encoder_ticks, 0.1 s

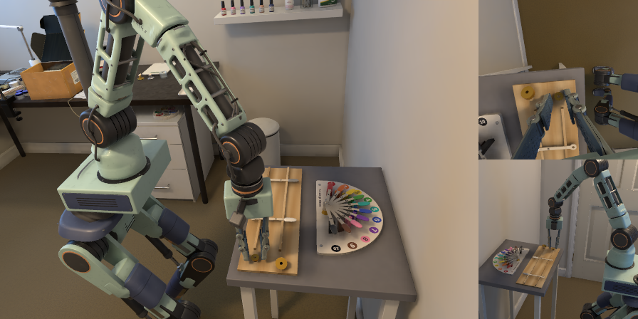R joints 21 28 -7 113 6 39 48, 428 -200 43, 0 0 -100, -98 -17 0, 27. Torso joints 293. Base. Camera 549 -745 648, -20 82 -54, 98 17 -10
2282,2363,1964,3336,2113,2496,2599,27,293,0,0,2048

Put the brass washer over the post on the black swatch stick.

2283,2370,1965,3339,2115,2485,2597,27,294,0,0,2048
